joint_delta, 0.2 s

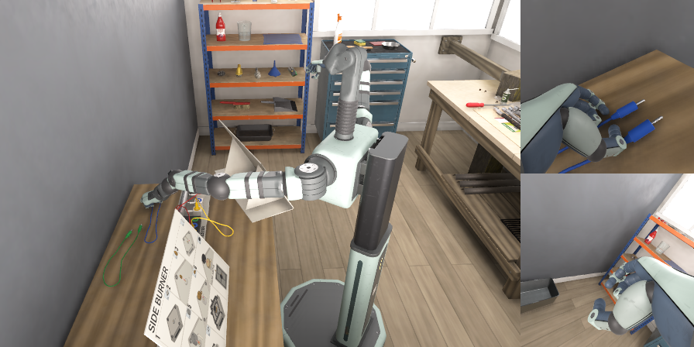R joints 157 43 -52 53 -53 -34 12, 491 -623 1180, 33 25 -91, 90 -37 22, 11, tips 15 23 91, 15 56 92, 5 37 62, -9 33 55. L joints 82 31 81 41 33 11 -30, 740 320 858, 32 -35 -88, -75 -66 -1, 10, tips 15 -23 90, 15 -56 91, 6 -37 62, -9 -34 55. Torso joints 722. Base. Camera -336 1129 1839, 46 -70 -55, -84 -54 -1

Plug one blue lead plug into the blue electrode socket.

R499500501499501500500499t500500500i500500500m500500500r500500500 L498497499494499497499500t500500501i500499500m500500500r500500500 B500500500
